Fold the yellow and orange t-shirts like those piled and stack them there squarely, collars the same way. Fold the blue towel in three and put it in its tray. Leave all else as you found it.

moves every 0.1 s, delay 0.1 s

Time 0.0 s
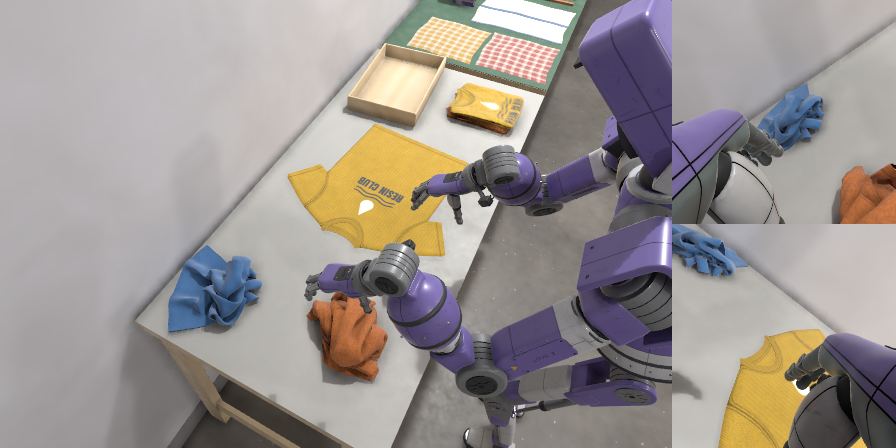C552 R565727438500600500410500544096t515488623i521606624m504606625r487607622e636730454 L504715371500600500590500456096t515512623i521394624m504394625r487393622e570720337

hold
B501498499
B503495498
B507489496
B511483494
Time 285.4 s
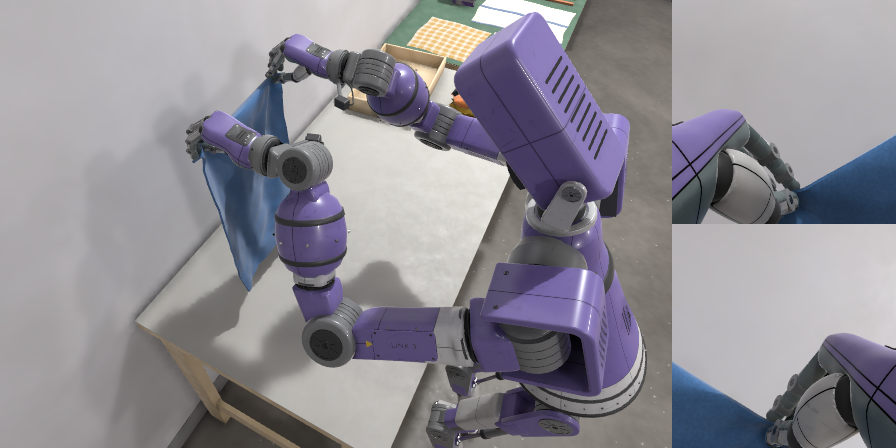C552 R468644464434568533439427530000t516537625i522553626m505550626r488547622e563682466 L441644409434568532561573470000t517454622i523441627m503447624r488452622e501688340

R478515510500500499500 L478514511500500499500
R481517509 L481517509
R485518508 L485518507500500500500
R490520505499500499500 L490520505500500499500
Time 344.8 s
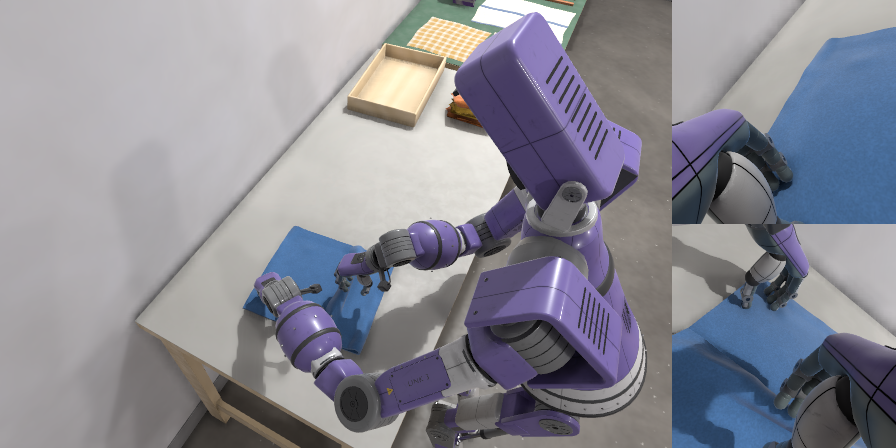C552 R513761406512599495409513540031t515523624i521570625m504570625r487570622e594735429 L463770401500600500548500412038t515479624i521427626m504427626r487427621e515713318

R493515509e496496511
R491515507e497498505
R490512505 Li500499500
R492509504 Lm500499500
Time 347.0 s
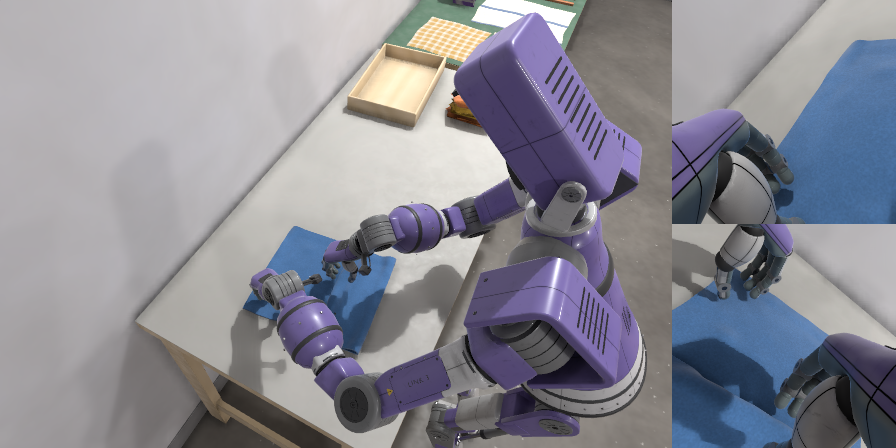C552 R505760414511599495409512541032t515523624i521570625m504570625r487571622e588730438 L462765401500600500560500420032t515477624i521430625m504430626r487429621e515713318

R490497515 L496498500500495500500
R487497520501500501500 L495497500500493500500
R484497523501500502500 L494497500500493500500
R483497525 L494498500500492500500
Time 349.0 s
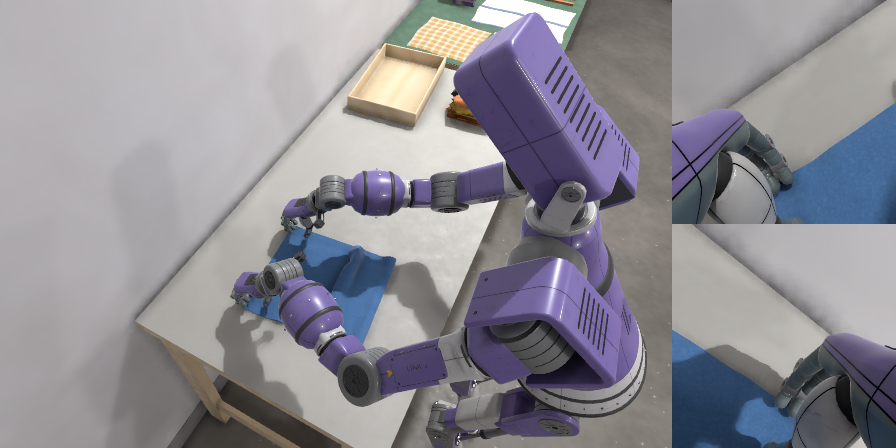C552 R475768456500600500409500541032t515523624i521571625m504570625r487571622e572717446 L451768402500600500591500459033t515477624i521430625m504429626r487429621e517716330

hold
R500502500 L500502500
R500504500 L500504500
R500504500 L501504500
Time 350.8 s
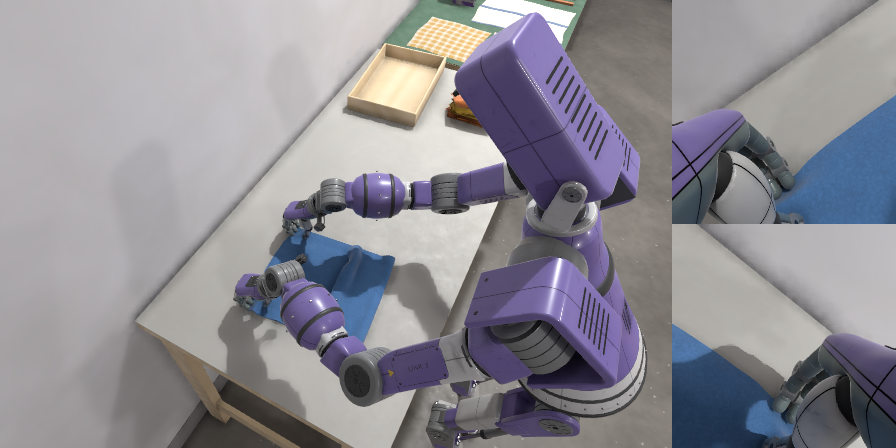C552 R475770456500600500409499541019t515529625i521564625m504561625r487560622e572718446 L451770402500600500591500459020t514471624i521436625m504438625r487438621e518716331

Rt500505500i500496500m500495500r500494500 Lt501496500i500504500m500505500r500505500
Rt500505500i500496500m500495500r500494500 Lt500495500i500504500m500505500r500505500
Rt500506500i500495500m500495500r500494500 Lt500495500i500504500m500505500r500505500
Rt500506500i500495500m500495500r500494499 Lt500495500i500504500m500505500r500505500
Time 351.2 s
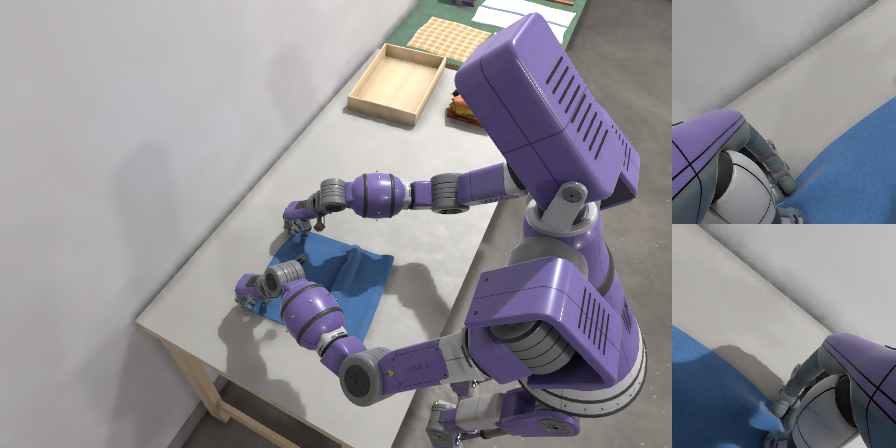C552 R475770456500600500409499541010t515533625i521559625m504556625r487553622e572718446 L451770402500600500591500459010t515467625i521441625m504444625r487444622e518716331

Rt500507500i500495500m500495500r500494499 Lt500495500i500504500m500505500r500505500
Rt500508499i500495500m500494500 Lt500494500i500504500m500505500r500505500
Rt500506499i500495500m500494500 Lt500494500i500504500m500505500r500505500
Rt500503499i500494500m500494500 Lt501493499i500504500m500506499r500504500
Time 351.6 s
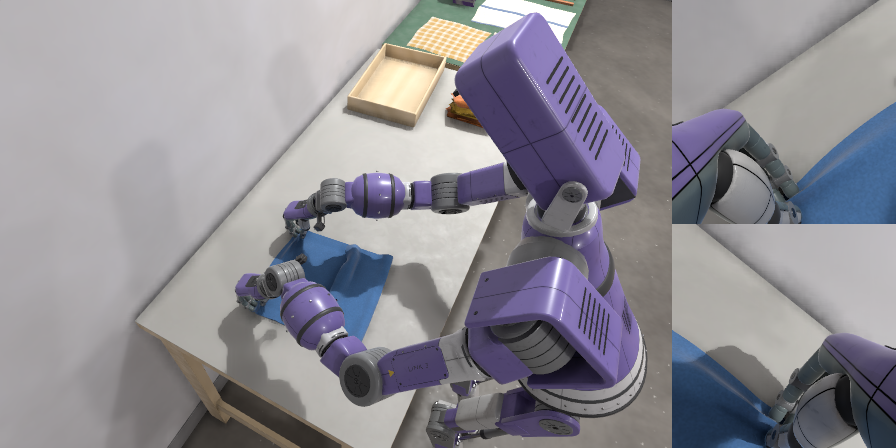C552 R475770456499600500409499541002t515536626i521554626m504551626r487547621e572718446 L451770402500600500591500459003t514464625i521446625m504448626r487450622e518716331

R501504500i500493499m500495499 L500504499t501497499i500505500m500506499
Rt500506498m500497498 Li500506500m500502499
Rt502524492i499489495m501493496 Li500506499
Rt505540481i498481490m501489493 Lt502478493i499510496m501506497
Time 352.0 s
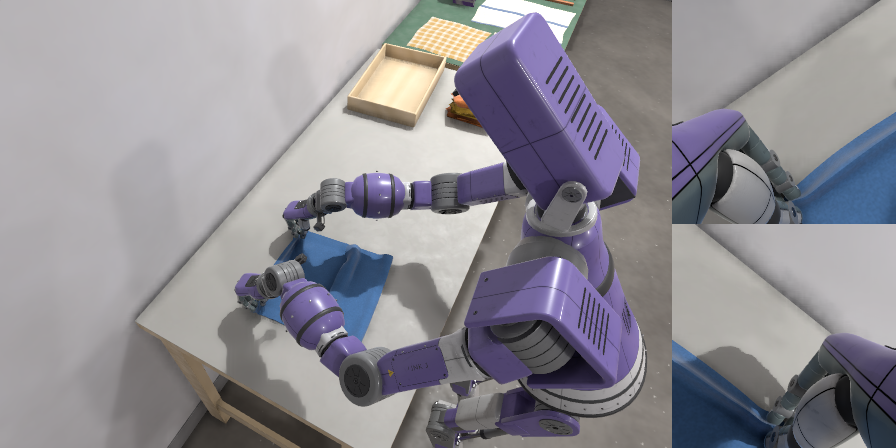C552 R475770456499600500409499541001t515534626i521551626m504549626r487547621e572718446 L451770402500600500591500459001t515466626i521449626m504450626r487453622e518716331

Rt507550471i497474485m502485491 Lt505462483i498518491m501511494
Lt507451471i497525485m501515491
hold
hold
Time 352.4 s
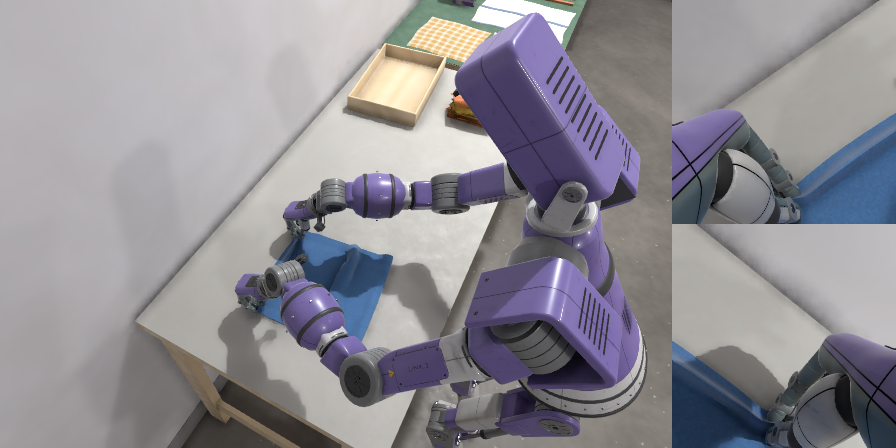C552 R475770456499600500409499541000t515538625i521553626m503549626r487547621e572718446 L451770402500600500591500459000t515462625i521448626m505450626r487453622e518716331

Ri497472485m502484491
Li497527485m501515491
Ri497471485
R501502501499500499500 L500502500
R501499501499500498500t507548471 L500499500499500499500t507454472i497528485m502515492
R500495501499500497500 L499495500499500498500
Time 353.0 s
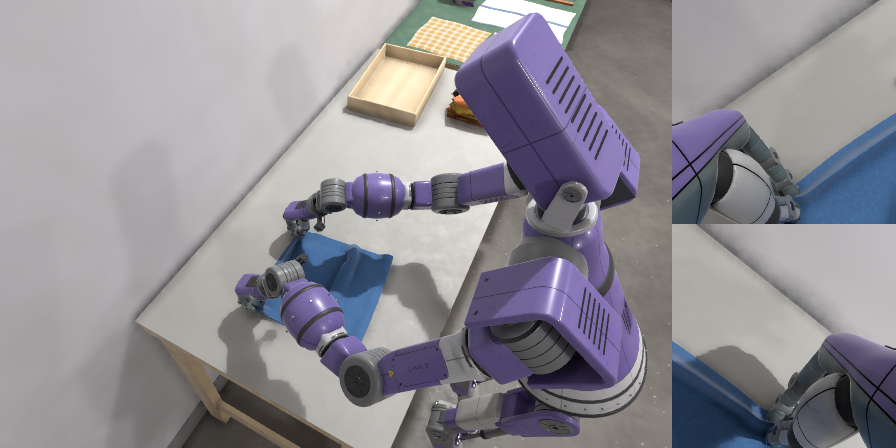C552 R475770456501600499409501541000t515537625i521553626m504548626r487547621e572718446 L451770402500600500591500459000t515461625i521447626m503451626r487453622e517716331

R500491500499500497500e496494505 L500491500499500497500
R501488500499500497500 L500488499499500497500m502515491
R502487500498500497500 L501488499498500496500t507453472
R501487499498500496500 L502488499498500496500
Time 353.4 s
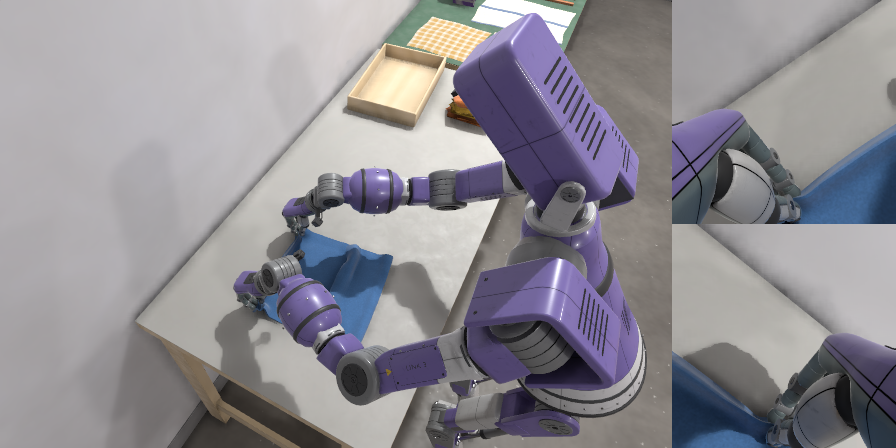C552 R475766456504600498409505541000t515538625i521553626m504548626r487547621e571715448 L451766401504600498591495459000t515462625i521448626m504451626r487453622e515714331

R502488499498500495500 L503487499498500496500
R503489498498500496500 L503489498498500496500i497529485m502516491
R504490498499500497500 L503490499498500496500t507453471
R503493499499500497500 L503492499499500497500
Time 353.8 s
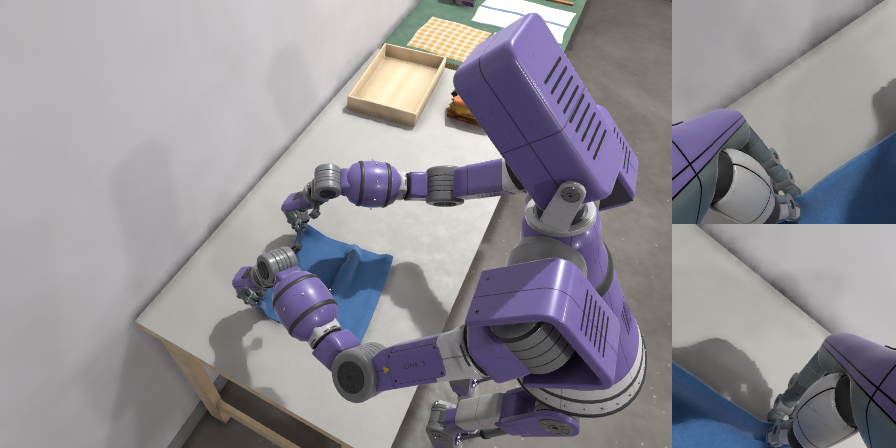C552 R477760455510599495410512541000t515538625i521553626m504548626r487547621e569713449 L453760401511599495590488459000t515462625i521448626m504451626r487453622e514712332

R502496500 L502495499499500498500
R501498500 L501499499i497529484
R501500500500499499500
hold
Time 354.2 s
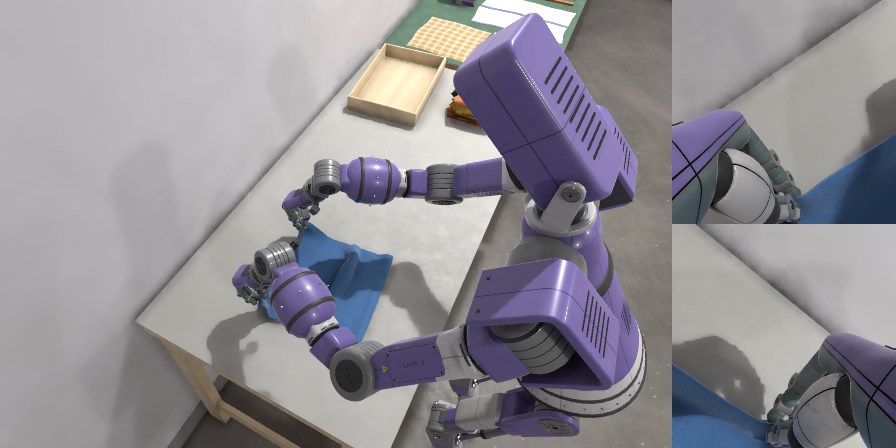C552 R478758455512599495410514541000t515538625i521553626m504548626r487547621e569713449 L454759401512599494590486459000t515462625i521448626m504451626r487453622e513712332

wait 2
L500500500
hold
R500499500 L501499500
R502496499 L502496499
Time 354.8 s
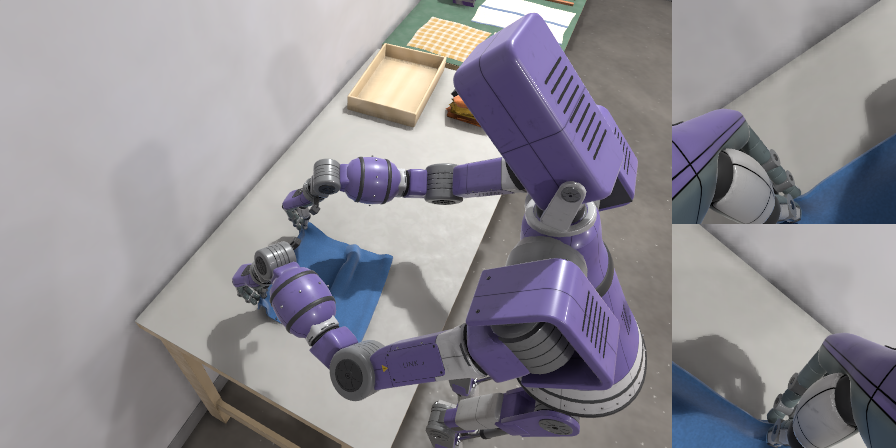C552 R478758455513599495410514540000t515538625i521553626m504548626r487547621e569713449 L454758401512599494590486459000t515462625i521448626m504451626r487453622e513712332

R504492498 L504492497
R508488497 L508488496
R510485496 L511485495500499499500e498498489
R512483495 L512483494
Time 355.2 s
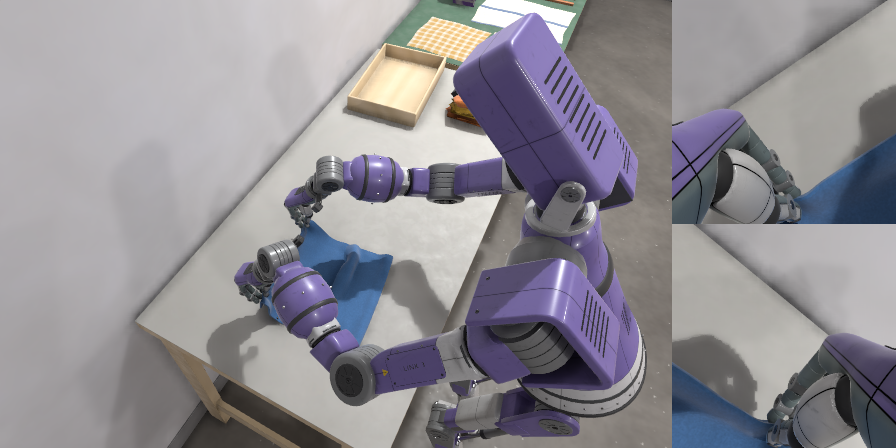C552 R481753454513599495409514540000t515538625i521553626m504548626r487547621e571714451 L457753399512599494590486460000t515462625i521448626m504451626r487453622e513712328

R513483494 L513483494
R515485493 L515485494
R516487493 L517487493500500500500
R517488493500499501500 L518489492500500501500
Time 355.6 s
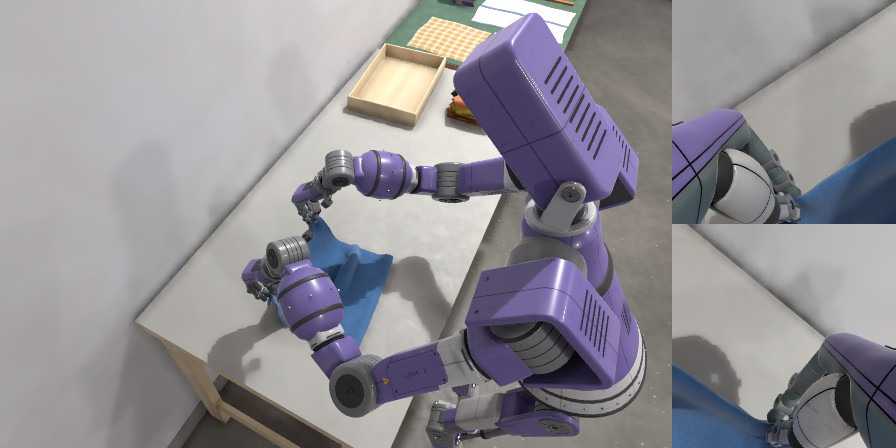C552 R487747451512599495409513540000t515538625i521553626m504548626r487547621e575715453 L463747396512599495591487460000t515462625i521448626m504451626r487453622e513712323

R518490493501499502500 L518490491501500502500
R519491492501500502500 L520491492501500502500
R520492491501500502500 L521492491501500502500
R521493491501500503500 L522493491501500503500
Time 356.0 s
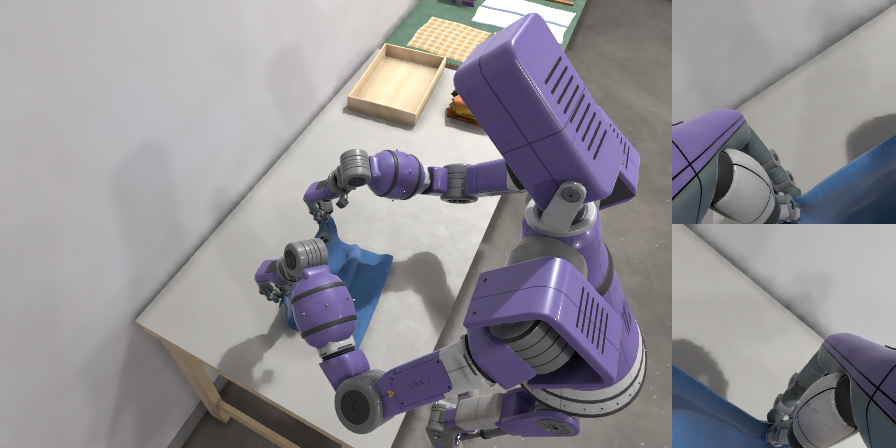C552 R496742447508600497409508540000t515538625i521553626m504548626r487547621e582719454 L473742392508600497591491460000t515462625i521448626m504451626r487453622e516714317

R521495491501500503500e518505505 L521495491501500503500
R521498491501500503500e519505505 L521498491501500503500
R520501491501500503500 L521500490501500503500
R521504491502500503500i497470484 L522504490501500503500
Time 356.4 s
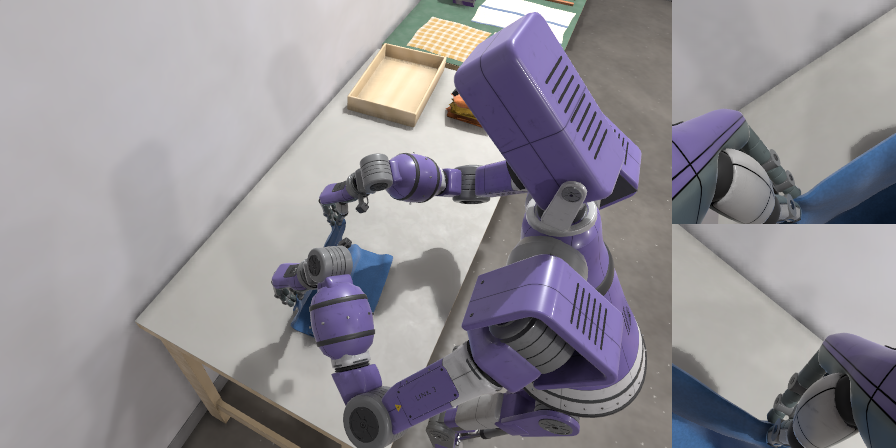C552 R505742443502600499409503540000t515538625i521553626m504548626r487547621e591721456 L482741388502600499592497460000t515462625i521448626m504451626r487453622e520717310

R521506491502500504500 L521506491502500504500
R520509491502500504500 L521509491502500504500
R520511491502500504500 L520511491502500504500
R518511491502499504500 L519512492502500504500
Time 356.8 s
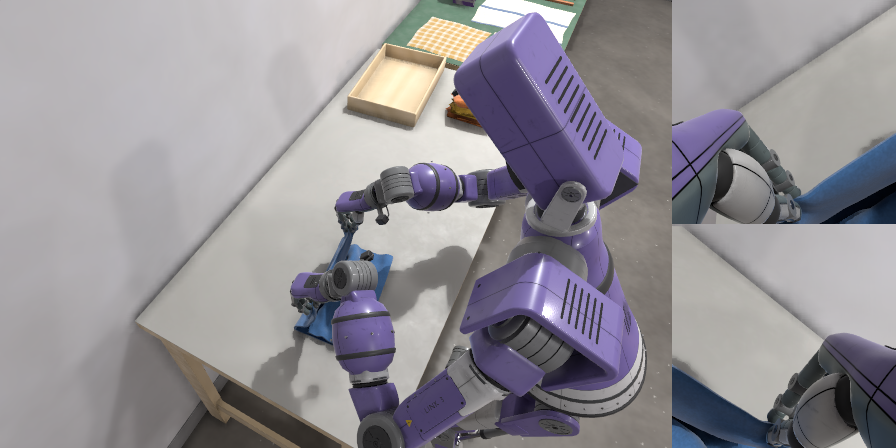C552 R512745439497600502409496541000t515538625i521553626m504548626r487547621e601725455 L489745384497600502592503460000t515462625i521448626m504451626r487453622e527720302

R518513492502499504500 L518513492502500505500
R517514493502500504500 L518514492501500505500e514502483
R516516494502500504500 L517516493501500504500
R514517494502500505500 L515517494502500504500
